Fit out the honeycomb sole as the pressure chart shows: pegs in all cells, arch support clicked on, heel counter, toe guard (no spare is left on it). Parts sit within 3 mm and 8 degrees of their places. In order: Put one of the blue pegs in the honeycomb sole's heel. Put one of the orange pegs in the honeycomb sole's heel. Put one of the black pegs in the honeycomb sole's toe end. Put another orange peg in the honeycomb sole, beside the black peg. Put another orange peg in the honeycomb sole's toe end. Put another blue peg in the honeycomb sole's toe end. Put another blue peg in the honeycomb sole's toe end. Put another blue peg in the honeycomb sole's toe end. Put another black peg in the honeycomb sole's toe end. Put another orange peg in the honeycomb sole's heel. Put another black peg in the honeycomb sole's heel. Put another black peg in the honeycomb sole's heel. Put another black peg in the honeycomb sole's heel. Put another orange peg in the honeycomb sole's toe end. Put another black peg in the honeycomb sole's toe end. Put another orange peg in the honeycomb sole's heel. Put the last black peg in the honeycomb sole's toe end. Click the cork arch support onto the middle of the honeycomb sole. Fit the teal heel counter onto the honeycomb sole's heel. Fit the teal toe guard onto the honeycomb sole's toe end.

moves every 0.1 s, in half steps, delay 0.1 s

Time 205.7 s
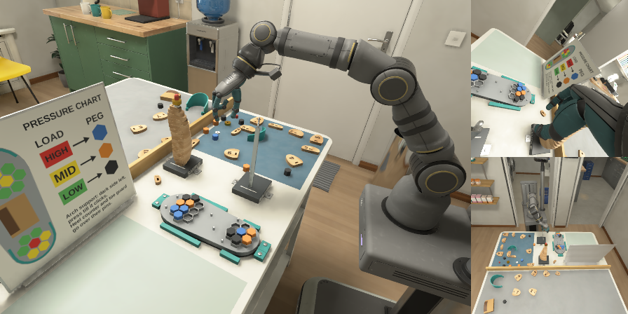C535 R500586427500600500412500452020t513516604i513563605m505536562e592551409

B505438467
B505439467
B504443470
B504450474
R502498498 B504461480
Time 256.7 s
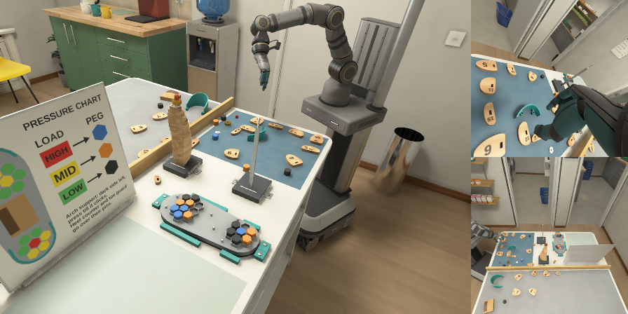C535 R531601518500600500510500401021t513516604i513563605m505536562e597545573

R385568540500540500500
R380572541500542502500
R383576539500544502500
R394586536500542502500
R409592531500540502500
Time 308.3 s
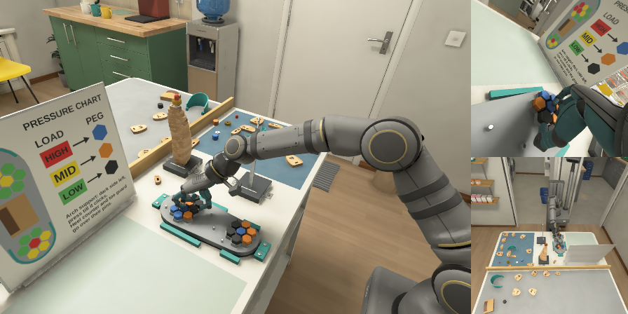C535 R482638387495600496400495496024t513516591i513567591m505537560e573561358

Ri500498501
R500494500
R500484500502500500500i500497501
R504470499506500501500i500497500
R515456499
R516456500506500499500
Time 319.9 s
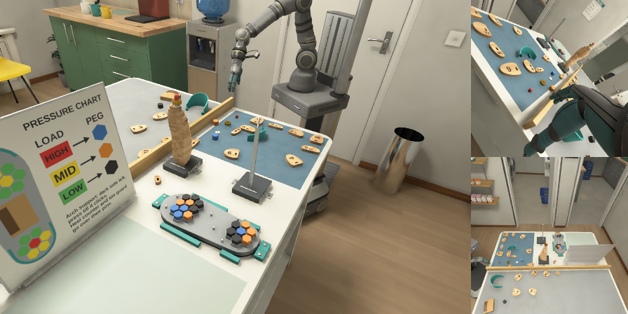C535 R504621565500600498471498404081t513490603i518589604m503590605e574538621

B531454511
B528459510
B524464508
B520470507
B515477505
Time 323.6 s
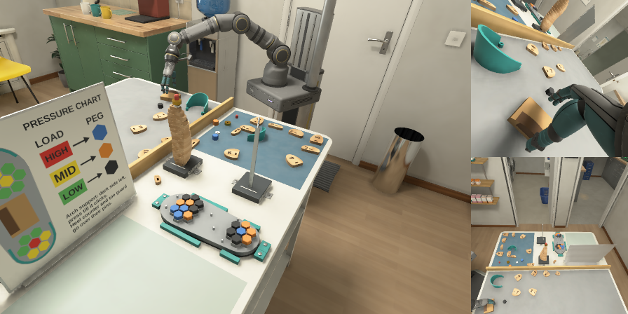C535 R431633575500600500473500404076t513496605i518584606m503585605e507565621

hold
Ri500502499
Ri500503499
Ri500503499
hold
Ri500503499
Ri500503499
R500502500i500503499
R499508496i500503499
R499518494i500503499
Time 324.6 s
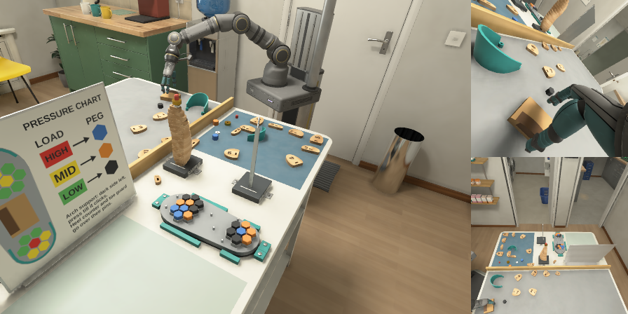C535 R431633575500600500473500404074t513495604i517579607m503584605e507565621

R499526494i500503499
R498534498i500503499
R500540500i500503499
R500540502i500503499
R500530500
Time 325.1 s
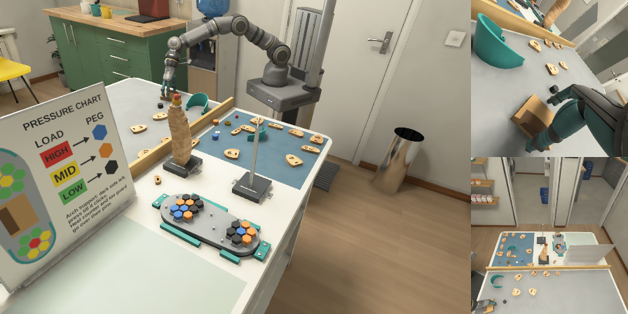C535 R430639574500600500473500404073t513495604i517578607m503584605e506567620

R500520500i501503499
hold
R500504500i501506498
Ri500507498
Rt500505500i500510497m500495500
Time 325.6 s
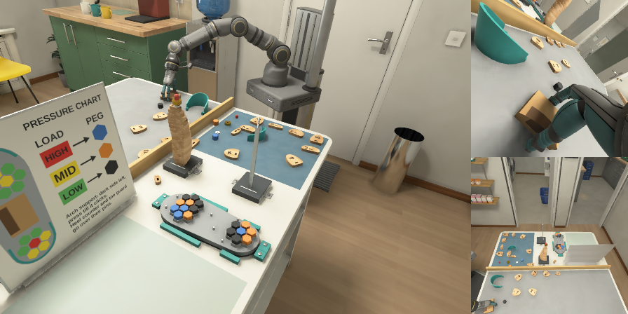C535 R430642574500600500473500404074t513495604i518578607m503584605e505569620

Rt500511500m500490500
Rt500512500m500488500
Rt500512500m500488500
Rt500502500i500501500m500499500
Rt500513499i500492501m500497499
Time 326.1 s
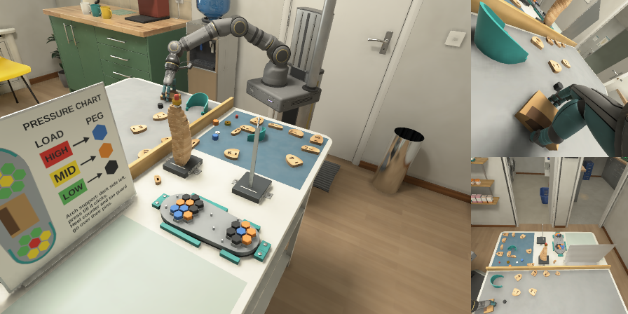C535 R430643574500600500473500404060t513506605i518584606m503573605e505569620

Rt501527496i500483502m500492499
Rt502535493i499477501m500487498
Rt501530493m501484497
Rt501532491i500480498m501480496
Ri500480498
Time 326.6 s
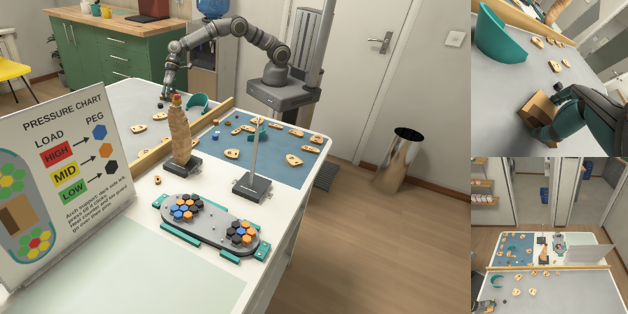C535 R430643574500600500473500404052t514511605i517576607m503575605e505569620

Rt501533491m501481497
Ri499482499
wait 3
R500480500
R500458500500502500500
R500424498500508500500
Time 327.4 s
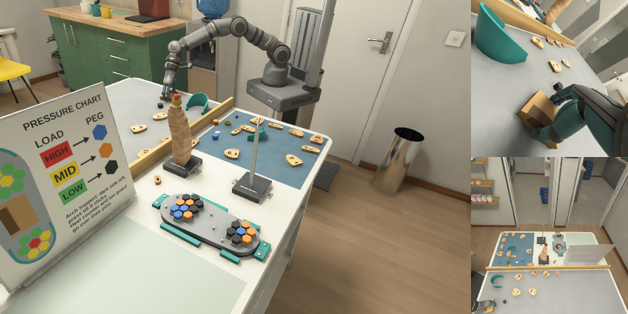C535 R430642574500600500473500404052t513510605i517574607m503574605e505569620

R503400495500518500500
R506394491500532500500
R511400486500542500500
R515412479500548500500
R518418475500550500500
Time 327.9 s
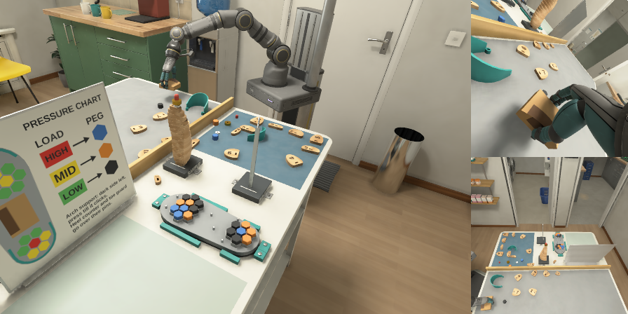C535 R431625572500600500460500408052t513510605i517574607m503574605e511560620

R519422471502552500500
R522424466500552500500
R525426463500552500500
R528428459500552500500
R528430459500552500500
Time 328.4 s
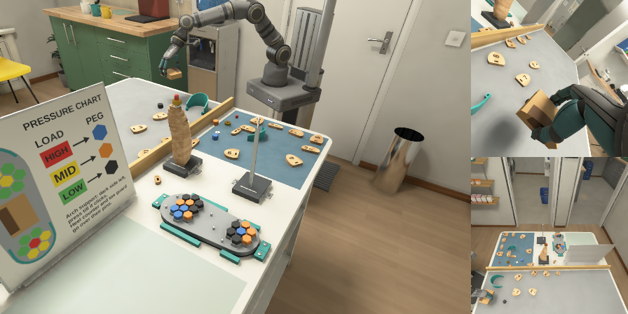C535 R435610567500600501432501427052t513510605i517574607m503574605e523551615

R528430457500554500500
R528432457500554498500
R528430457500552498500
R528430457502546500500
R528432459502536500500
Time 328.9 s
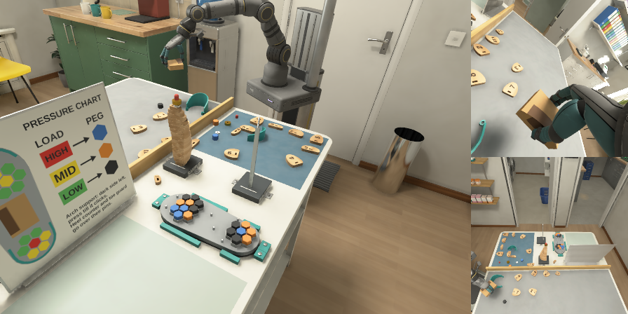C535 R441597558501600500411502455052t513510605i517574607m503574605e532548608

R524442466500524500500
R518456473
R512474484500506500500
hold
hold
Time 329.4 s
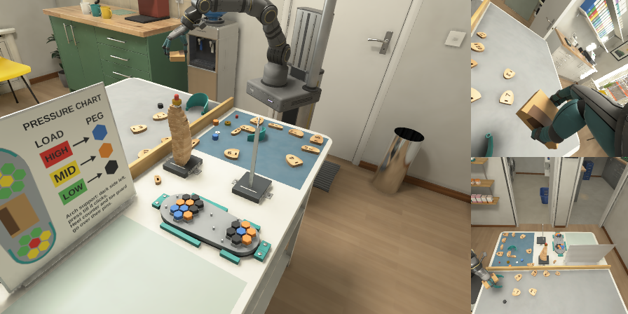C535 R445587552502600501404502471052t513510605i517574607m503574605e535549603

hold
hold
hold
B497505501
B493513502
B488523504
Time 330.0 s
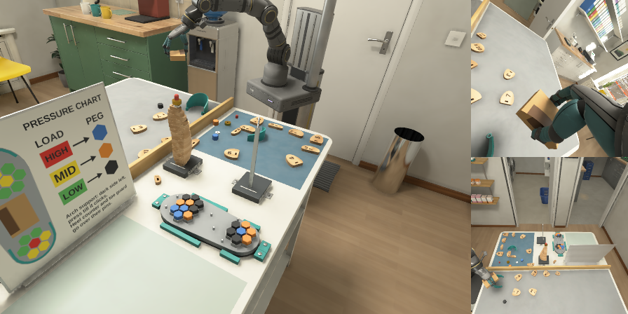C535 R446586551502600501404502471052t513510605i517574607m503574605e535549603

B482532506
B478541507
B474548508
B471553509
B469556510
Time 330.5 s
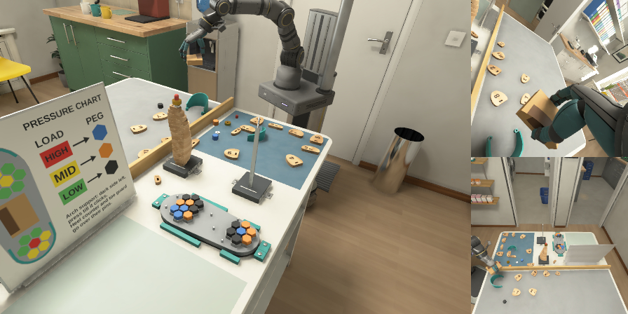C535 R467586540501600501405502469052t513510605i517574607m503574605e555549593

B467559510
B467560510
B468559510
B469556510
B471552509
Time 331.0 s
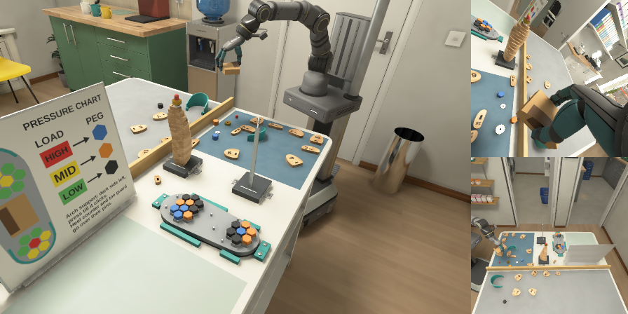C535 R503586521501600501406501465052t513510605i517574607m503574605e589549577

B474547508
B478540507
B483531505
B488522504
B494512502
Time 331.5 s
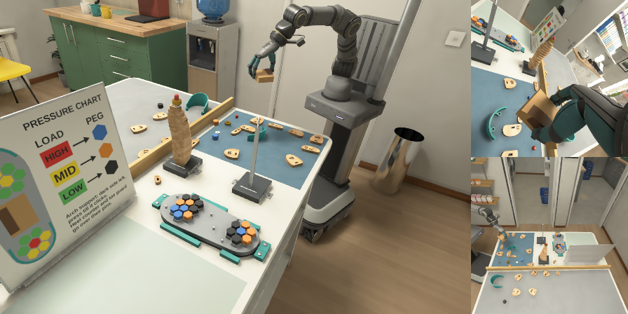C535 R531586507501600501407501463052t513510605i517574607m504574605e615549567

B498505500
B500503498
B501507495
B502511492
B502516489
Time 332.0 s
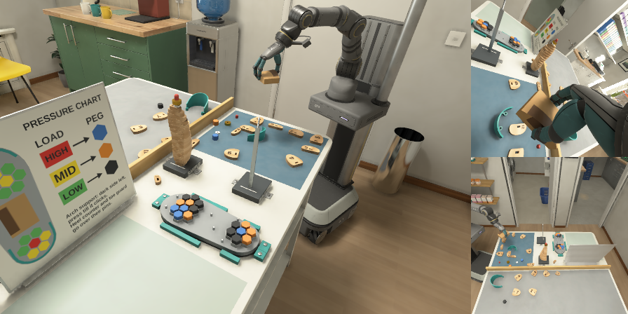C535 R534586506501600501407502463052t513510605i517574607m503574605e619549564

B502520486
B503524483
B504527481
B504531478
B505535475
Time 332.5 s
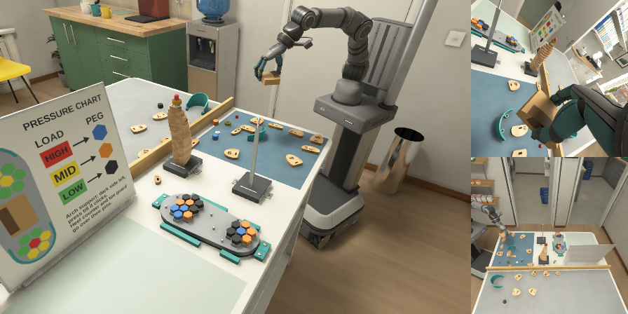C535 R535586503501600501405501468052t513510605i517574607m503574605e623549557

B505539473
B506543471
B507546468
B507549466
B507552464
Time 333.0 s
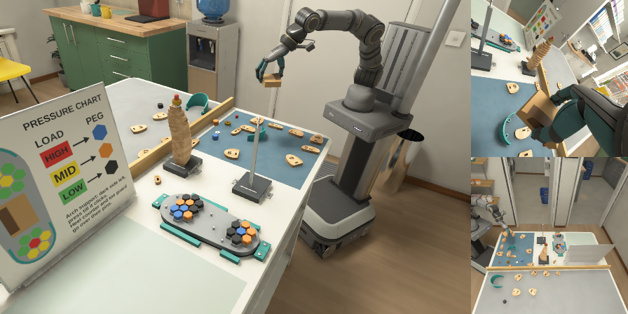C535 R536586497501600501402501478052t513510605i517574607m503574605e629549542

B508555461
B509558459
B509561458
Rt500534490i501483499m500483497 B510563456
B510565454
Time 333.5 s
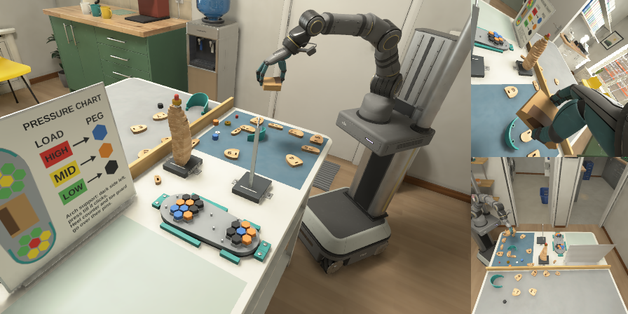C535 R536586489502600500400502492052t513510605i517574607m503574605e635549520

B510567453
B511569452
B512571450
B512573449
Rt503534491i499483499m500482497 B511574448
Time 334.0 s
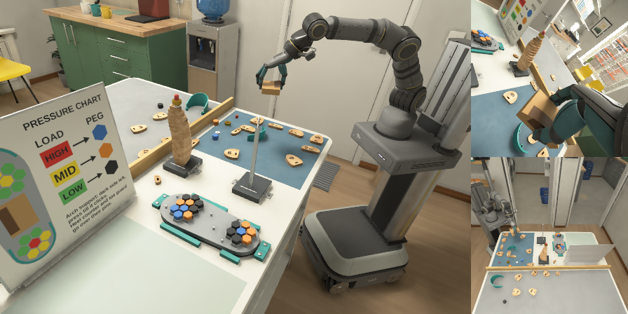C535 R535586480501600500401501510052t511510604i519574607m503574605e637549493

B512574448
B512575447
B512576447
B512577446
B513576446
